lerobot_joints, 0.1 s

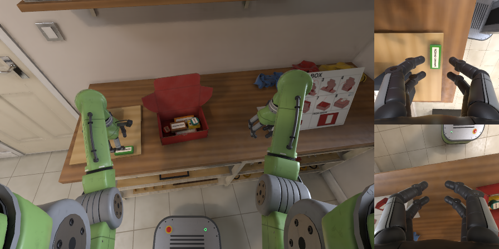R joints 15 -24 96 46 74 -163 -32, 457 -301 171, 0 0 -100, 0 100 0, 32, tips 18 -24 146, 18 24 147, -18 24 147, -18 -24 147. L joints 15 -31 90 53 60 -148 53, 442 294 114, 0 0 -100, -99 -14 0, 47, tips 18 32 146, 18 -31 147, -18 -31 147, -18 31 146. Torso joints 755. Base. Head 0 55. Camera 105 0 731, 57 0 -82, 0 -100 0
{"right_j1.pos": 15.4, "right_j2.pos": -23.9, "right_j3.pos": 96.4, "right_j4.pos": 45.6, "right_j5.pos": 73.7, "right_j6.pos": -163.4, "right_j7.pos": -31.7, "right_grip.pos": 26, "right_thumb_x.pos": 18.4, "right_thumb_y.pos": -24.0, "right_thumb_z.pos": 146.3, "right_index_x.pos": 18.4, "right_index_y.pos": 24.3, "right_index_z.pos": 146.6, "right_middle_x.pos": -18.4, "right_middle_y.pos": 24.4, "right_middle_z.pos": 146.5, "right_ring_x.pos": -18.4, "right_ring_y.pos": -24.2, "right_ring_z.pos": 146.5, "left_j1.pos": 15.1, "left_j2.pos": -30.7, "left_j3.pos": 89.9, "left_j4.pos": 53.5, "left_j5.pos": 60.1, "left_j6.pos": -147.6, "left_j7.pos": 52.6, "left_grip.pos": 37, "left_thumb_x.pos": 18.0, "left_thumb_y.pos": 31.7, "left_thumb_z.pos": 146.2, "left_index_x.pos": 18.4, "left_index_y.pos": -31.3, "left_index_z.pos": 146.5, "left_middle_x.pos": -18.4, "left_middle_y.pos": -31.2, "left_middle_z.pos": 146.6, "left_ring_x.pos": -18.4, "left_ring_y.pos": 31.4, "left_ring_z.pos": 146.5, "t1.pos": 755.1, "forward.pos": 0.0, "left.pos": 0.0, "turn_left.pos": 0.0, "pan.pos": 0.0, "tilt.pos": 55.0}

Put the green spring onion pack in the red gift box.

{"right_j1.pos": 15.3, "right_j2.pos": -23.8, "right_j3.pos": 96.4, "right_j4.pos": 45.5, "right_j5.pos": 73.6, "right_j6.pos": -163.4, "right_j7.pos": -31.6, "right_grip.pos": 25, "right_thumb_x.pos": 18.4, "right_thumb_y.pos": -23.5, "right_thumb_z.pos": 146.5, "right_index_x.pos": 18.4, "right_index_y.pos": 24.3, "right_index_z.pos": 146.6, "right_middle_x.pos": -18.4, "right_middle_y.pos": 23.7, "right_middle_z.pos": 146.0, "right_ring_x.pos": -18.4, "right_ring_y.pos": -23.9, "right_ring_z.pos": 147.0, "left_j1.pos": 16.2, "left_j2.pos": -28.7, "left_j3.pos": 85.0, "left_j4.pos": 54.9, "left_j5.pos": 57.5, "left_j6.pos": -144.4, "left_j7.pos": 49.0, "left_grip.pos": 38, "left_thumb_x.pos": 18.0, "left_thumb_y.pos": 31.9, "left_thumb_z.pos": 146.2, "left_index_x.pos": 18.4, "left_index_y.pos": -31.4, "left_index_z.pos": 146.1, "left_middle_x.pos": -18.4, "left_middle_y.pos": -31.3, "left_middle_z.pos": 146.1, "left_ring_x.pos": -18.4, "left_ring_y.pos": 31.4, "left_ring_z.pos": 146.0, "t1.pos": 755.1, "forward.pos": 0.0, "left.pos": -0.1, "turn_left.pos": 0.0, "pan.pos": 0.0, "tilt.pos": 55.0}
